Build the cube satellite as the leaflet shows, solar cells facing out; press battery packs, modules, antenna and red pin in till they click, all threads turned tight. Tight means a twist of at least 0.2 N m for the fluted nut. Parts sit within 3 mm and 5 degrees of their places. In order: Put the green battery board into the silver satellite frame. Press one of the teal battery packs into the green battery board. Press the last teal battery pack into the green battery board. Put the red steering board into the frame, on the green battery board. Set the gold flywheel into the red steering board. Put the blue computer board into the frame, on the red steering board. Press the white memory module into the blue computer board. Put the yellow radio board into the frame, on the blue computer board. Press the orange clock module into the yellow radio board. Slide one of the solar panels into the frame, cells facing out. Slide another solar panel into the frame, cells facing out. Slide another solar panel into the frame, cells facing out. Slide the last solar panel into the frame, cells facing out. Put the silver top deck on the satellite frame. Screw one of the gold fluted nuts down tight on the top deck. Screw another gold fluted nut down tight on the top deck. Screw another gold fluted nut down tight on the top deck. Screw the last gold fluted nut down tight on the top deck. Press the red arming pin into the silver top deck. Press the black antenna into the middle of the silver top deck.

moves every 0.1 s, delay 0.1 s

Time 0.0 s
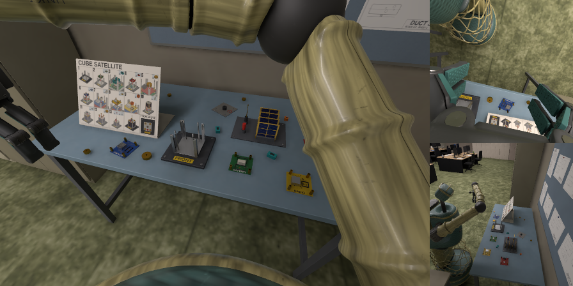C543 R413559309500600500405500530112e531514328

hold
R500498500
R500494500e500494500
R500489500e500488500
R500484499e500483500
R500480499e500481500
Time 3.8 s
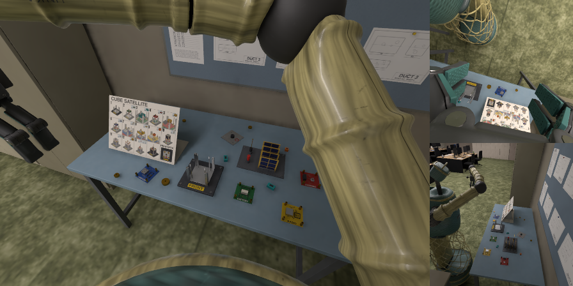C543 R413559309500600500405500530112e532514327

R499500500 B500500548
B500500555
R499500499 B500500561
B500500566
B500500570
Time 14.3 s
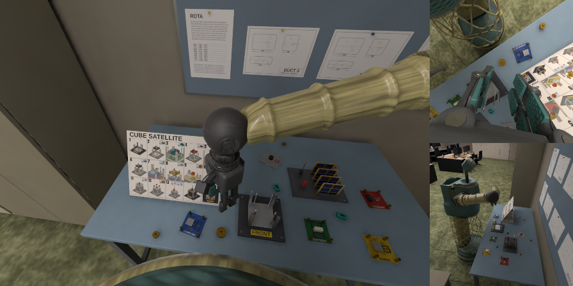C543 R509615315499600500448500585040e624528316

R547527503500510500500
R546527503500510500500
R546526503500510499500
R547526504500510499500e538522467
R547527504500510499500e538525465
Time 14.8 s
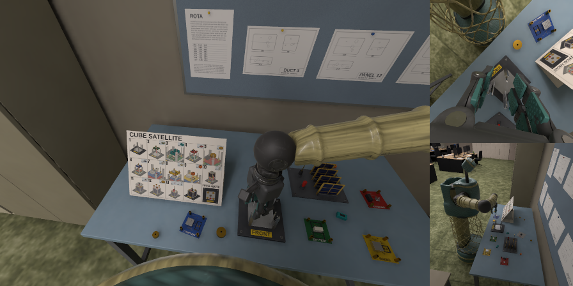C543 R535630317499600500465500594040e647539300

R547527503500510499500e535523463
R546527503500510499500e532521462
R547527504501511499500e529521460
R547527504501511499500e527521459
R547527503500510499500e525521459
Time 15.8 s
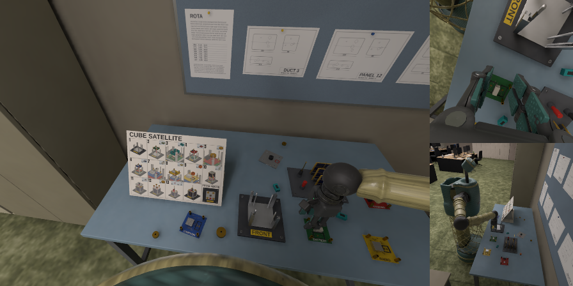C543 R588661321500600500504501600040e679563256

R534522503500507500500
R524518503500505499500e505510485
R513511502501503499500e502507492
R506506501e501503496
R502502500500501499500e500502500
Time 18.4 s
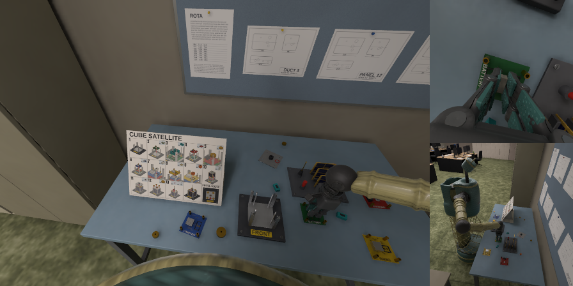C543 R604682338500600501514499599013e679572259

R499487500
R498472500
R493459500
R487452499
R477454499e496482505
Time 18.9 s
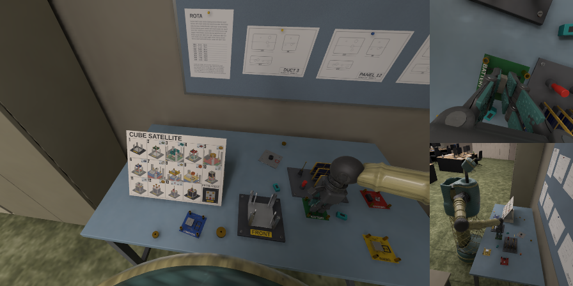C543 R602668338500600501514499599013e679568257

R466458499e492483516
R457468499e488483527
R451477499499500500500e484484535
R447485498e481489540
R446488498e479490542
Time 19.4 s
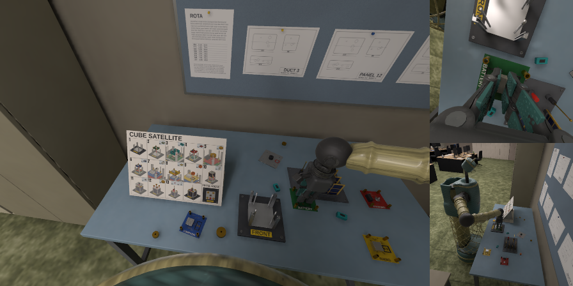C543 R581650337500600500514500599013e674558267

R446490498e476490543
R447492498e473491543
R455496499e475495537
R464500499
R476503499
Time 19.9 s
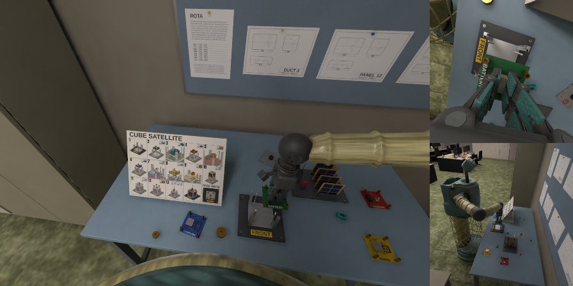C543 R554646336500600500514500599013e660553290

R486504499
R493504500
R497504500
hold
hold
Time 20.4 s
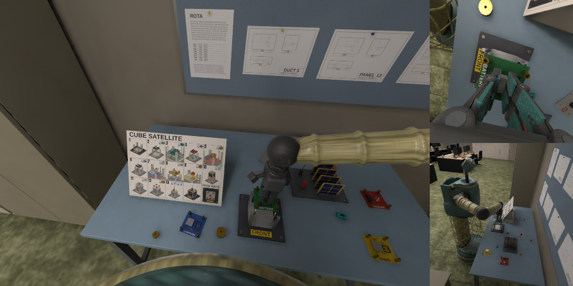C543 R548649336500600500514500599013e655553297

hold
R501504498
R501509497
R501509497
R500508499
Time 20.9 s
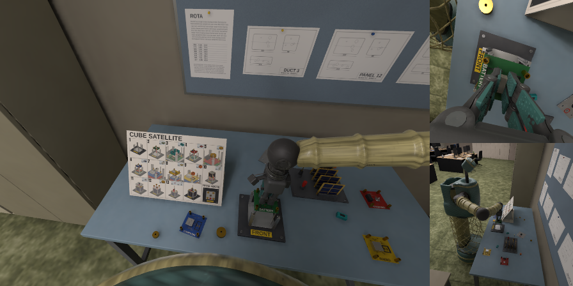C543 R548651335500600500514500599013e655554297

R500508500
R499509500
R499509500
R500507500
R500504500
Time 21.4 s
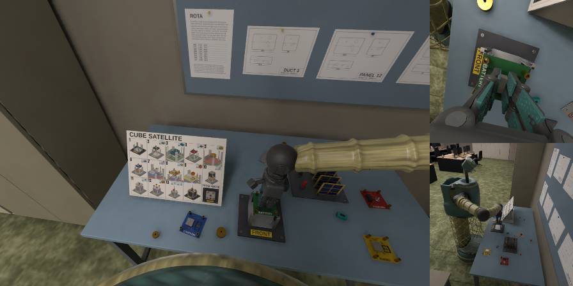C543 R548656335500600500514500599013e655557298

hold
hold
hold
R500510500e502510501
R500521500
R500530500
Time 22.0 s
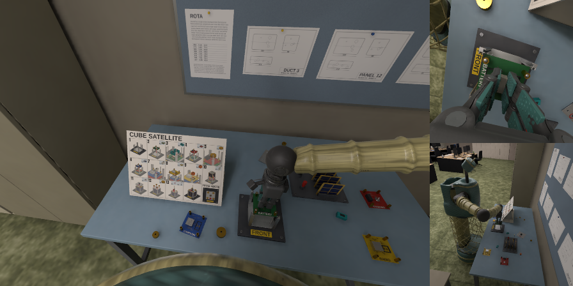C543 R549659335500600500514500599013e655559299

R499533500
R499530500
R500523499
R500515500e501511501
R500509500e501510500
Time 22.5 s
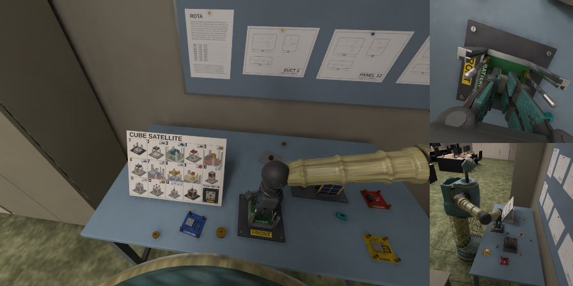C543 R549674335500600500514500599013e653568302

R500504500e502505499
hold
hold
hold
R499501500500500500510
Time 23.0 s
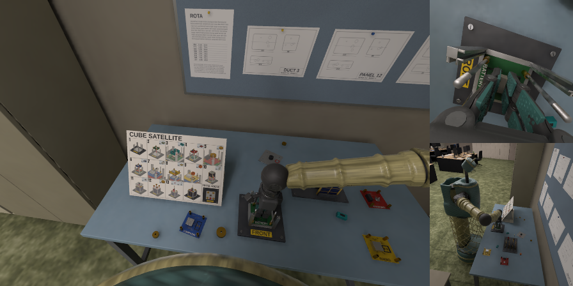C543 R549677335500600500514500599013e653571303

hold
hold
hold
R500493500
R500482500
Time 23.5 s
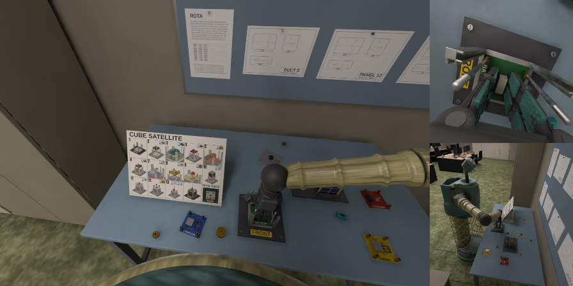C543 R549677335500600500514500599023e653571303

R500468500
R499457500
R501452502500499500500e504472489
R505454507500498499500e505475488
R512465519499495499500
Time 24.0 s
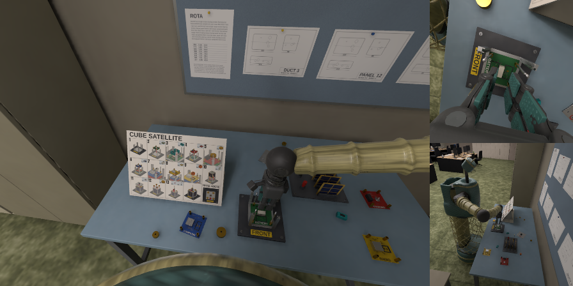C543 R549656336500600501513499599023e655559299

R520480534499491500500
R526493543499488500538
R528498546500488500500e503504497
R527506543500489500500e502509500
R524518539501489500500e500515504
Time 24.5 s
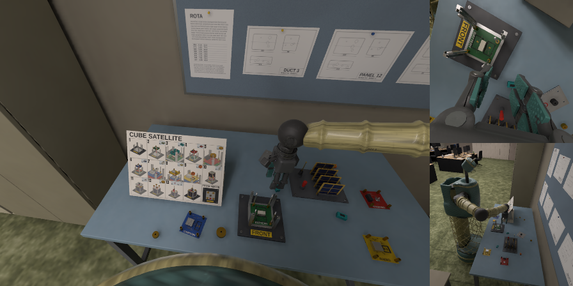C543 R562649356500600499494500600057e657554294

R519531532501491500500
R513540521501494499500
R507541512501497499500
R502535505
R500525501
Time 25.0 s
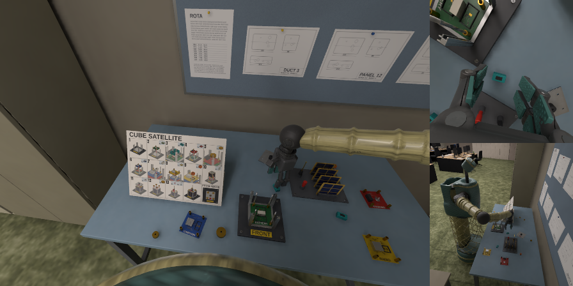C543 R570666369500600499482501598061e656564298

R499515500
R500506501
R500502500
hold
hold
hold
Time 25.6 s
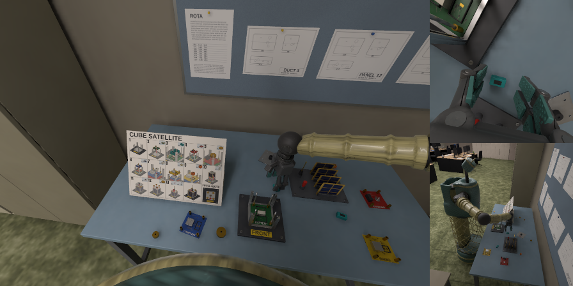C543 R570672369500600500482500598061e655568300

R500508499500499500486
R500516498
R500518498500499500500e500514501
R501516498e501512500
R501513498
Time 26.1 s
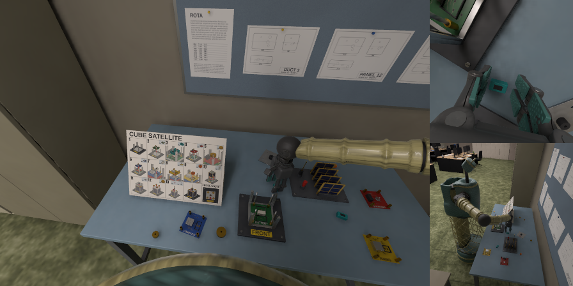C543 R570678369500600500481500598047e655570300

R499510499
hold
R500501501
hold
R499499500500500500460
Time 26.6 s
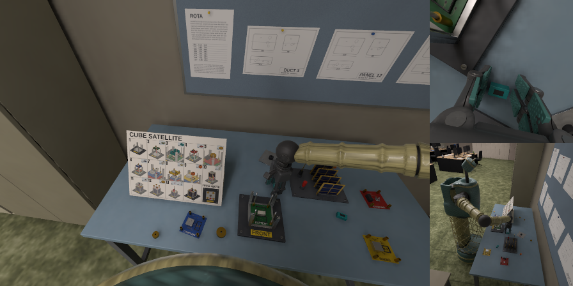C543 R570683368500600500481500598047e655574301

R499499500500500500460
R499500500500500500460
R500500500500500500465
hold
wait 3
R499489499
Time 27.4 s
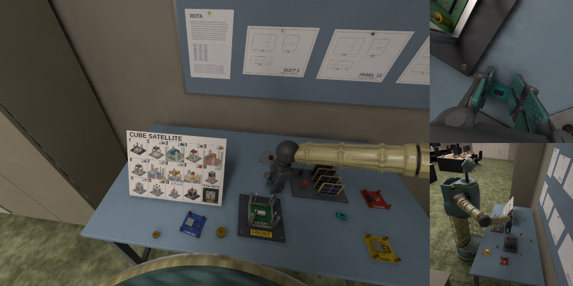C543 R570683368500600500481500598035e655573301

R499476499500499500500
R498463497500496500500
R496456493500493500500e506478490
R491454487499486500500e504478491
R487456481499479500500e502477492
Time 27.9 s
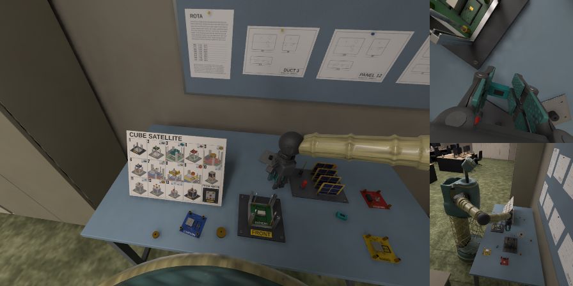C543 R569668367500600501475499597035e657566298

R483464475499472500500e502481493
R480473470499467500500e501485495
R478482468500465500500e499489498
R479488468500465500500e499493499
R479491468499465500500e497495502
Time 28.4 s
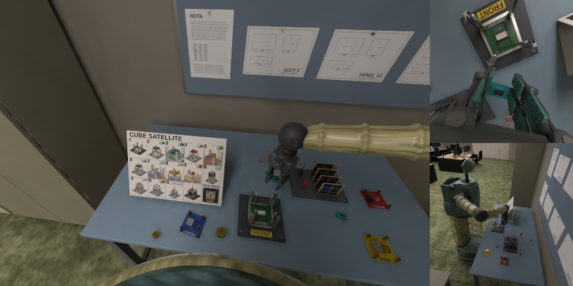C543 R560650353500600501429499570035e658556294

R479493470499467500500e496496504
R483496476499473500500e496496504
R488500482499480500500e496499504
R492503488500487500500e498501503
R494505493500492500500e498503504
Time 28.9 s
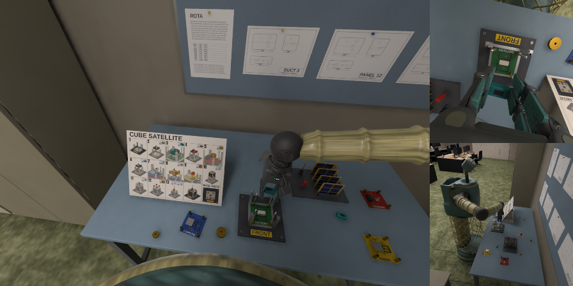C543 R551647339500600500403500525035e656553296

R497505497500496500500
R498504498500498500500
R499502499
hold
R500500500
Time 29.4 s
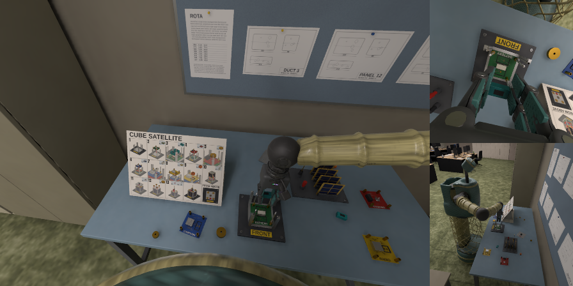C543 R549649336500600500401500514035e656555297

hold
R500501500
R500506500
R500514500
R500524500
R500531500
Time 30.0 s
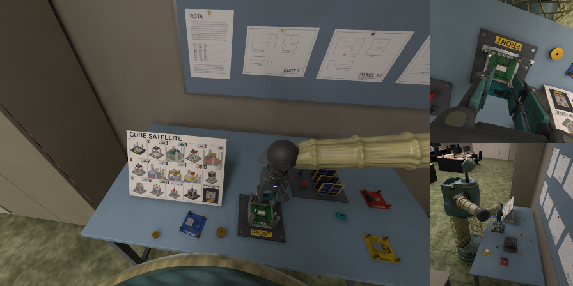C543 R549653336500600500401500514035e655556298

R500534500e498523507
R500534500
R500529500
R499520500
R499512500
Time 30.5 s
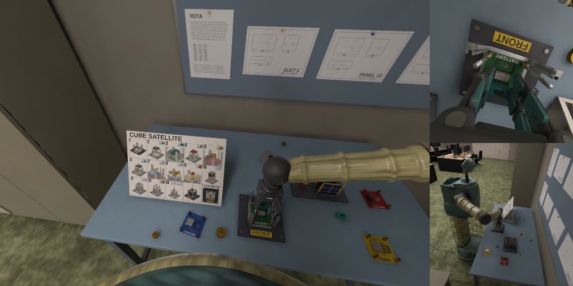C543 R549670336500600500401500514035e654567301

R500507500
hold
hold
hold
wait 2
R499503499500501500500
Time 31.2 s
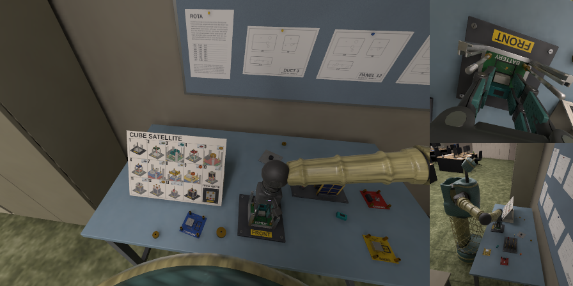C543 R549674336500600500401500514035e654569302

R499507499
R500508500
R500507501
R500507500
R500510500e501509500
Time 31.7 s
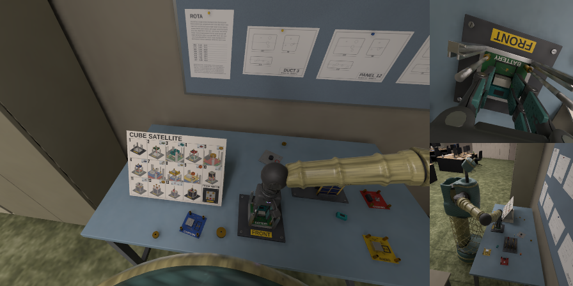C543 R549677336500600500401500515035e653570303

R500510500
hold
hold
R500505500
R500501500
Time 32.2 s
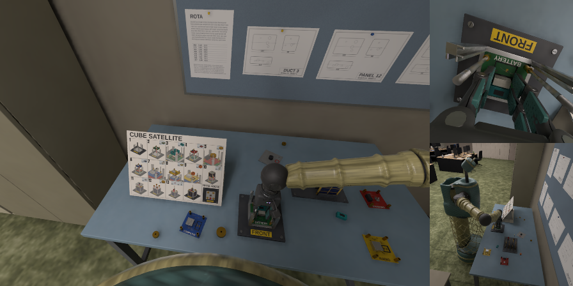C543 R549677337500600501401500514035e653571303

R500499500
R500497500
hold
hold
hold
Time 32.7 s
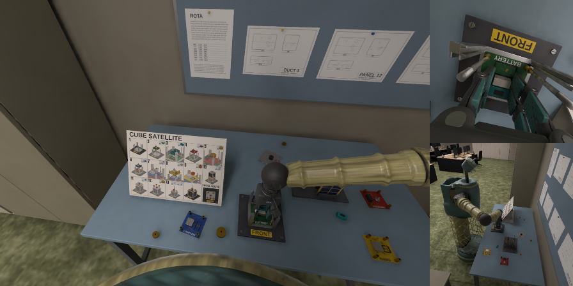C543 R549676336500600500401500515035e653570302

R499501500
R499502500500500500510
R500502500500500500506
hold
hold
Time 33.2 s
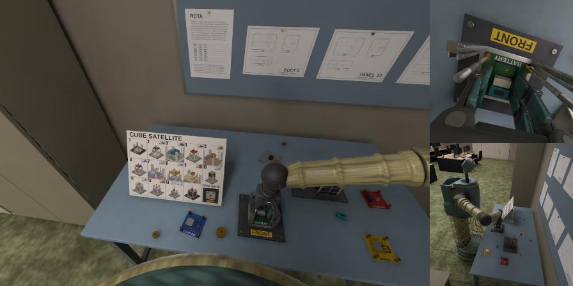C543 R549677336500600500401500514045e653571303

R499498500
R499488500501500500500
R500475500502500499500
R500462500503500498500e504478493
R500453500503500498500e503473491
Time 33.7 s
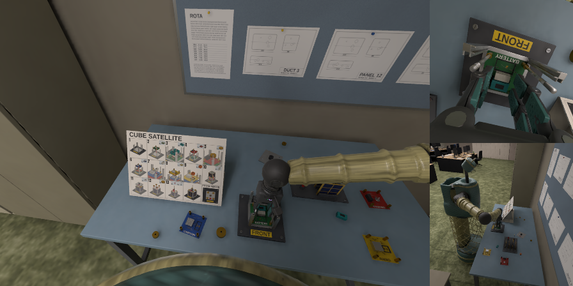C543 R549672336500600502401500514041e654567302

R505451500503501498500e506469486
R512456500503502498500e509472481
R529474502502503499500e520485469
R545494503501504500521e528501459
R552505503500506500500e531508455
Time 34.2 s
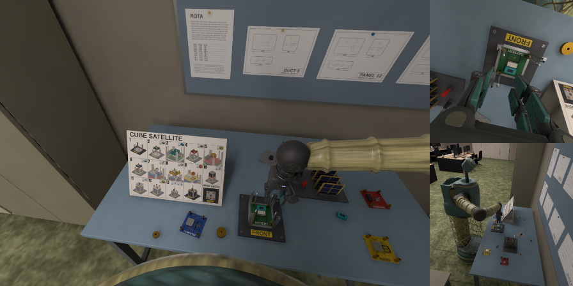C543 R559649337504600508402502518041e660554291

R552510502500506500500e526510457
R551512502500506500500e524510457
R550511503500506500500e520511459
R550512502500506499500e518511461
R551512502500506499500e516511462
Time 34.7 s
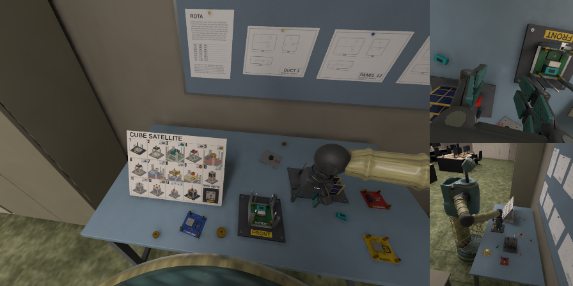C543 R587654338503600507404501529062e675559267

R551511503500506500500
R551512503501506500500
R550512503501505500500
R549512502500505500500
R548513502500506499500e506511475
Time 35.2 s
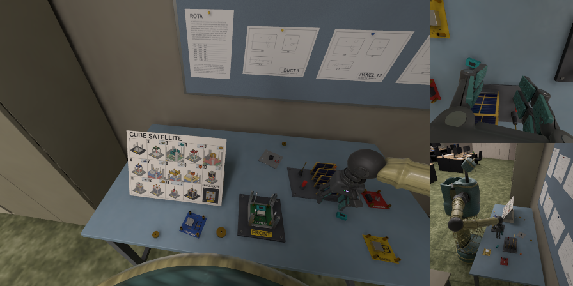C543 R616661340503600507408500539062e682565246

R544515503501505499500
R533515502501504500500
R523514501500503500500
R512511500
R503507501
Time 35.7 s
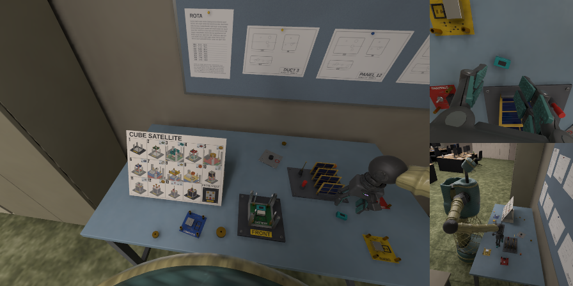C543 R635669340503600507411500546062e684569236

hold
R499500500
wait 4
R499499500
hold
hold
R499507499500500500486
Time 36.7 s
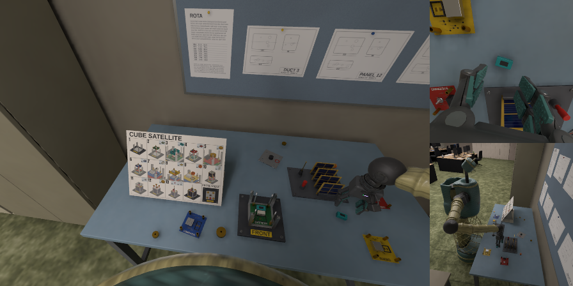C543 R635670340504600507411500546062e684569237

R499515498
R500518498
R500516499501500499500
R500513499
R499510499500500500500
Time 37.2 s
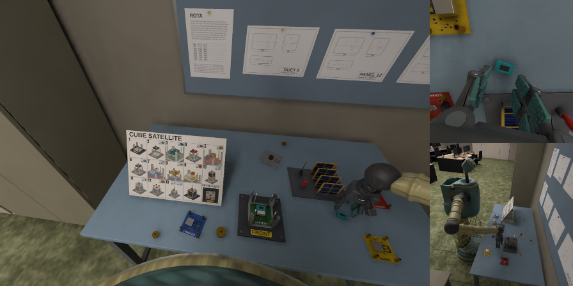C543 R635678340504600508411500546048e684571238

R499505500
hold
hold
R500499500500500500460
R500499500500500500460
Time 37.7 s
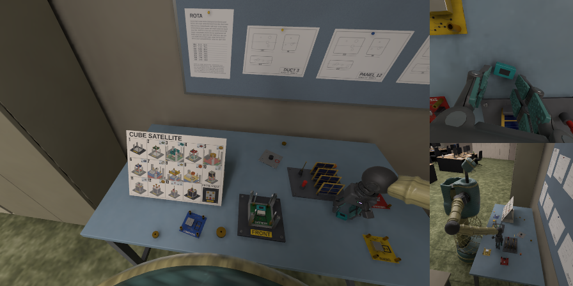C543 R635680339504600508411500546048e684572239

R499500500500500500460
R499500500500500500465
hold
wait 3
R498488500
R494475500501499501500e501497491
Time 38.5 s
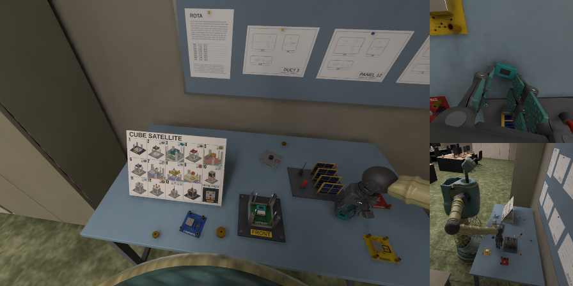C543 R635680339504600508411500546035e684572239

R481466500501498501500
R468466498500497501500
R458470498500495501500
R452477498499494501500
R449482498499494500500e493491529
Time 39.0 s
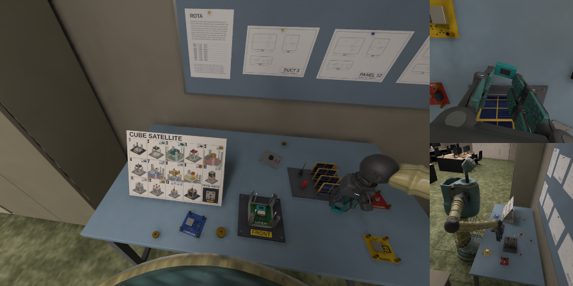C543 R620663339502600509409498540035e683567239

R448484498499494500500e493492530
R448486497500494500500
R448485497500495500500
R447485498500494500500
R447485498500494500500e483488541
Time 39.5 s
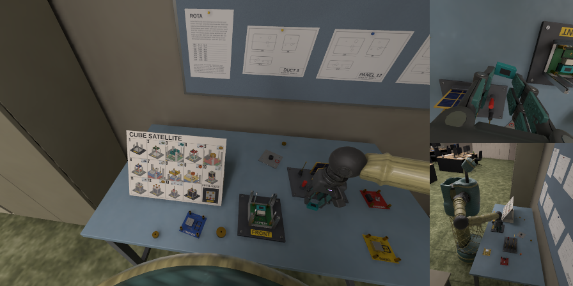C543 R591655338502600509405499531035e678561257

R448485498499494500500e482490541
R448485498499494500500e478488543
R449487498500494500500e476488542
R450488498500494500500e474489541
R457493497500495500500
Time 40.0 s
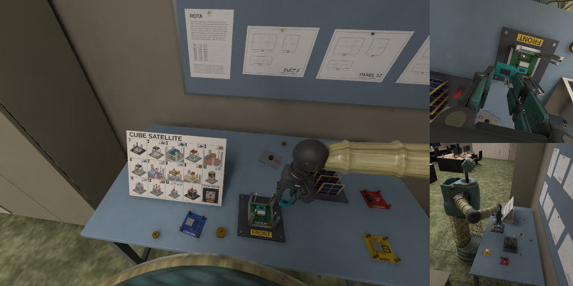C543 R563647336502600509402500519035e667554280

R466497498500497500500
R478501499500498501500
R487503500500498501500
R494504500
R497504500
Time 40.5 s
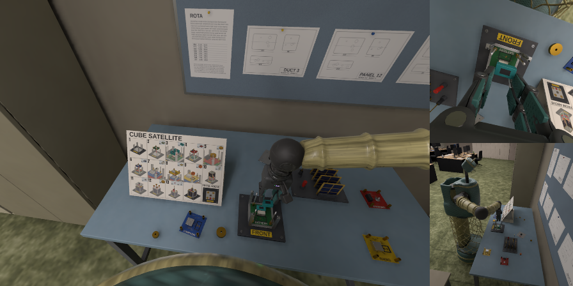C543 R549646336501600509401500514035e656551295

R499503500
hold
hold
hold
hold
R500506499
